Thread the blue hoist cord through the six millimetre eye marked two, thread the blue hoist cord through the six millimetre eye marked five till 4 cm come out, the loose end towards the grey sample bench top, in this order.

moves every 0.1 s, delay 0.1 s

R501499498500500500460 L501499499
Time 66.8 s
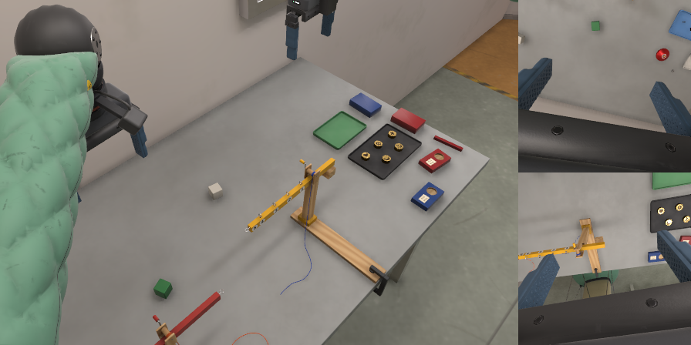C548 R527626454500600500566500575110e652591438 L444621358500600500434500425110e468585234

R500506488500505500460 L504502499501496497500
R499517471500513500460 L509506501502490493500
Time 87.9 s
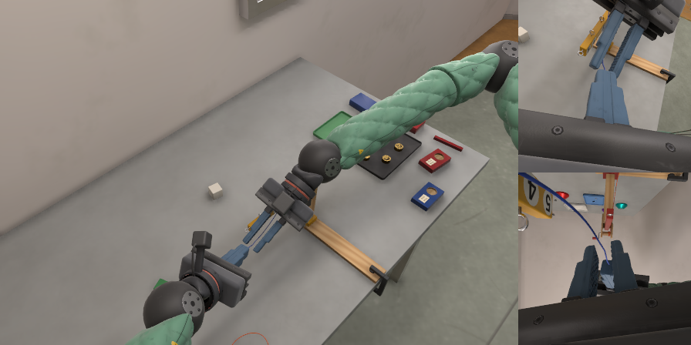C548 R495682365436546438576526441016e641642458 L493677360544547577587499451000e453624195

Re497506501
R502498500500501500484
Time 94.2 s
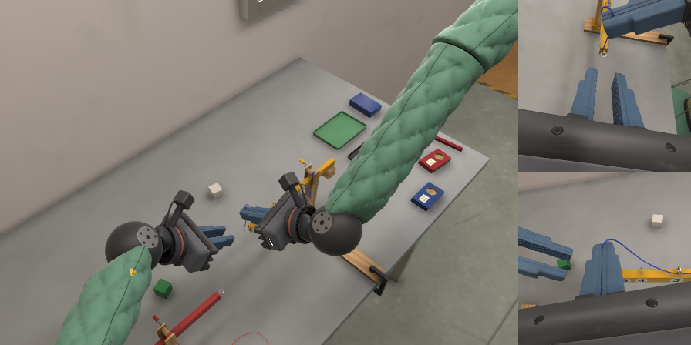C548 R492676381428547551558500582000e613575416 L484681371562560551564500423018e447628218

hold
hold
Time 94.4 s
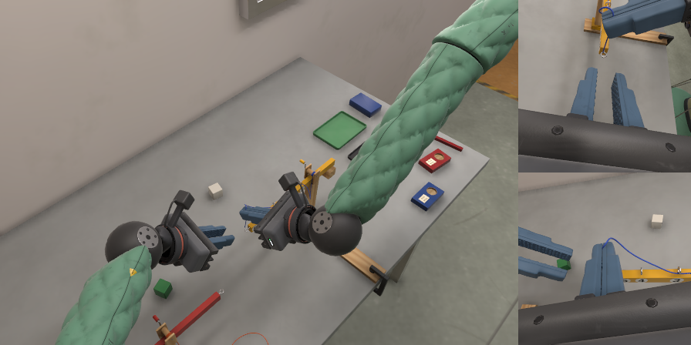C548 R492676381428547551558500582000e613575416 L484681371562560551564500423018e447628218

hold
hold
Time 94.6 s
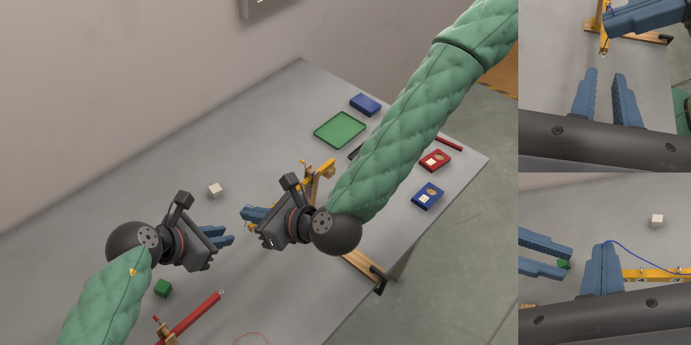C548 R492676381428547551558500582000e613575416 L484681371562560551564500423018e447628218

hold
hold
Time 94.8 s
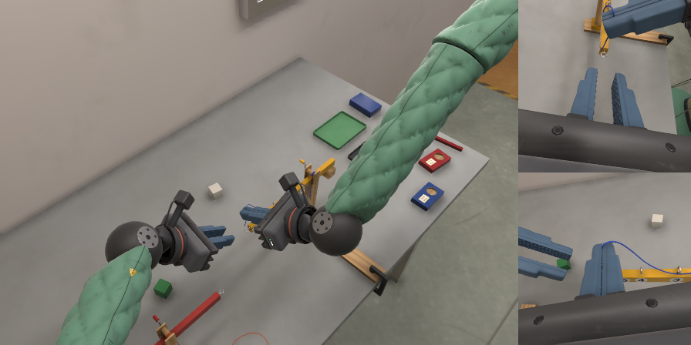C548 R492676381428547551558500582000e613575416 L484681371562560551564500423018e447628218

hold
hold
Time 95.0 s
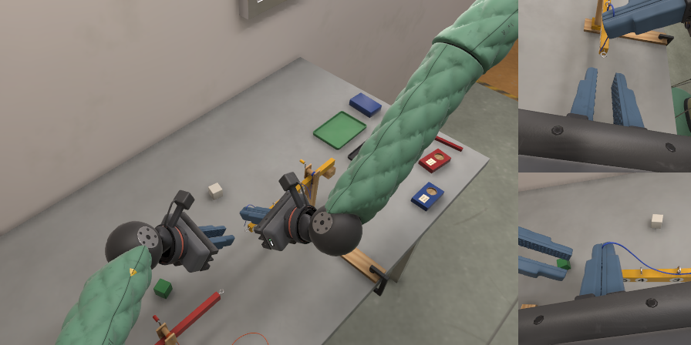C548 R492676381428547551558500582000e613575416 L484681371562560551564500423018e447628218

hold
hold
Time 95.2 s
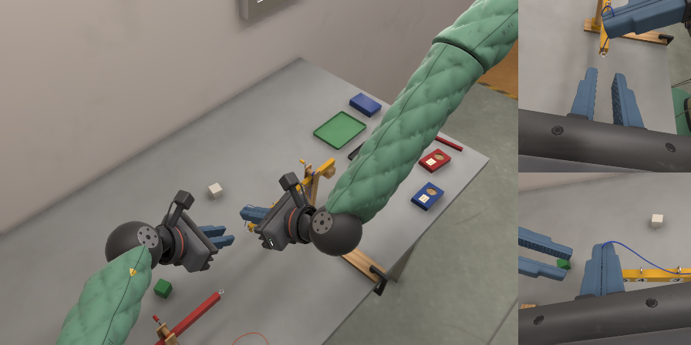C548 R492676381428547551558500582000e613575416 L484681371562560551564500423018e447628218

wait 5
R503499500 L503503502
R505500500 L505508503
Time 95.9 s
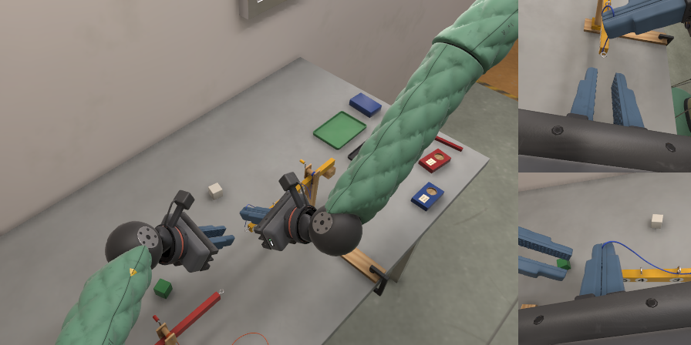C548 R492676381428547551558500582000e613575416 L484681371562560551564500423018e447628218

R505501500 L506511504
R505501500 L506510504
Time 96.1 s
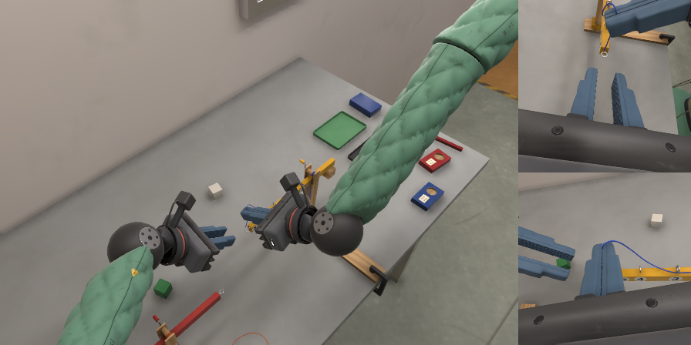C548 R493676381428547551558500582000e613576417 L485683372562560551564500423018e447628219

R503502499 L506510504
R501503499 L506510504
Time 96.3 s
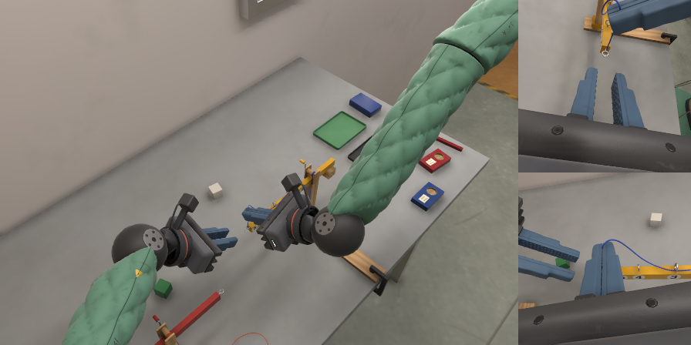C548 R494677381428547551558500582000e613576417 L486685373562560551564500423018e446629220

R500503499 L506510504e498503512
R500503500 L506509504e498503511
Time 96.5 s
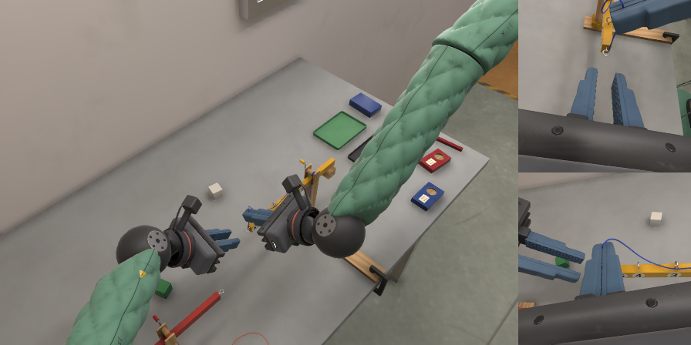C548 R494677381428547551558500582000e613576417 L487688373562560551564500423018e446630221

R501504500 L506509504500500501500
R500506500 L506509504
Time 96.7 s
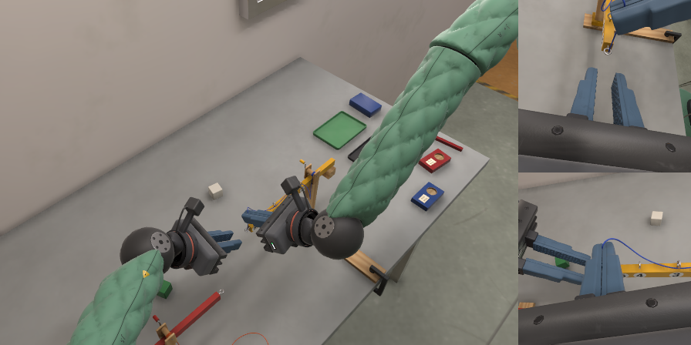C548 R493678381428547551558500582000e612577417 L488690374562560551564500423018e446630223

R500507500 L504505502
R500508500
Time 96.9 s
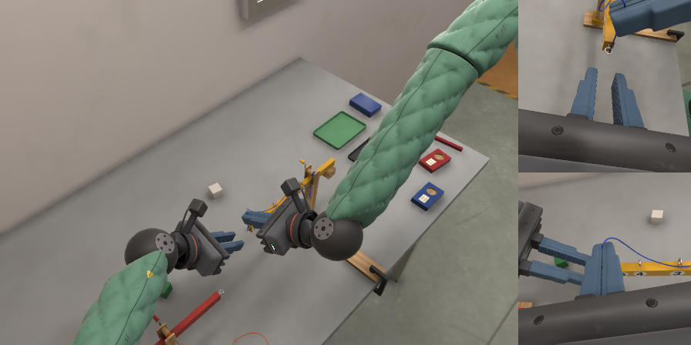C548 R493680381428547551558500582000e611578417 L489692375561560551564500423018e446630224

R500509499 L502499500
R500508499
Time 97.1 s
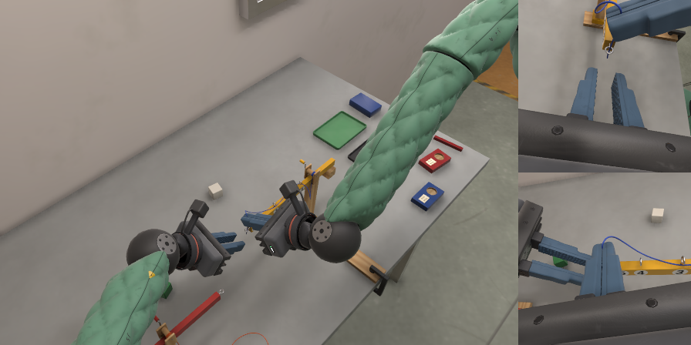C548 R493682381428547551558500582000e609579418 L489693375561560551564500423018e446631224

R501505499
R501501500
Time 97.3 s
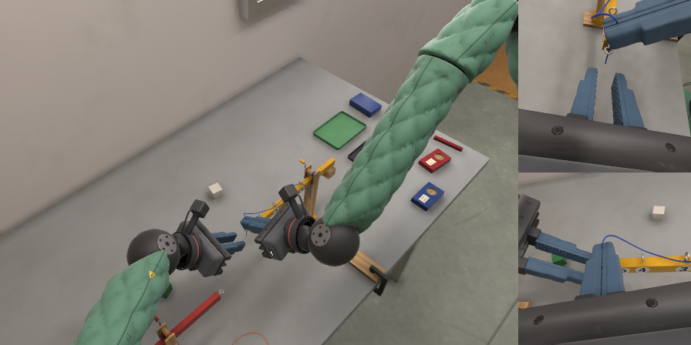C548 R492684381428547551558500582000e608580418 L489693375561560551564500423018e446631224

hold
hold
